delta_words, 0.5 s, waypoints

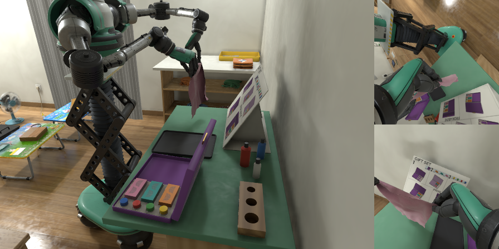R 14 282 1088, 23 92 31, 96 -17 -20, 0, tips 13 40 125, 20 49 125, 4 48 126, -13 47 122, -28 49 109. L 52 283 1294, 37 82 -43, 89 -45 -9, 0, tips 9 -42 124, 20 -47 125, 4 -53 127, -13 -47 122, -27 -49 110. Base. Camera 1358, -1 45 90, 100 2 0

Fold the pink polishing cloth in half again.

R up 1 near 1 tipnear 1 open 1t504519493i499489496m501494497l500500500 L down 2 away 2 tipaway 0t508483494i499508497m501509496r500500500l500500500 B500500500
